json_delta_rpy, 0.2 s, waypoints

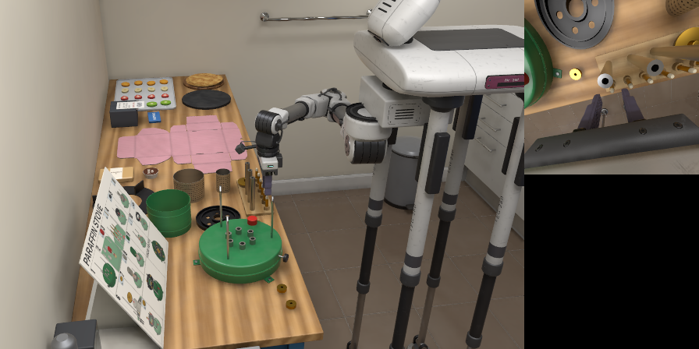R 503 -123 871, 0 0 -100, -4 -100 0, 36. Base. Camera 802 1393 1768, -16 -86 -48, -98 18 1

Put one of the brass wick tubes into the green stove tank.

{"arm": {"position": {"x": -0.6, "y": -1.9, "z": 0.0}, "rotation": {"roll": 0.0, "pitch": 0.0, "yaw": 2.0}}, "base": {"forward": 0.0, "left": 0.1, "turn_left": 0.0}}
